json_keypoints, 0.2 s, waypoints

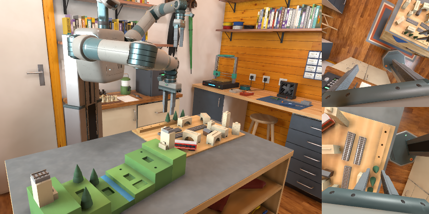R 478 -34 90, -1 0 -100, -89 45 1, 41. L 388 401 435, 0 0 -100, 0 -100 0, 128. Base. Camera 835 -1153 470, -32 90 -29, 94 35 4
{"right": {"points": [479.0, -34.3, 210.3, 505.5, -48.1, 90.1, 450.8, -20.8, 90.5]}, "left": {"points": [387.8, 401.2, 554.8, 387.8, 327.0, 435.0, 387.8, 475.0, 434.7]}, "base": [0.0, 0.0, 0.000]}

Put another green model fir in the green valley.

{"right": {"points": [478.8, -33.5, 202.1, 505.7, -46.4, 82.0, 451.2, -18.7, 82.3]}, "left": {"points": [387.8, 401.0, 554.8, 387.8, 326.7, 435.1, 387.9, 474.6, 434.6]}}
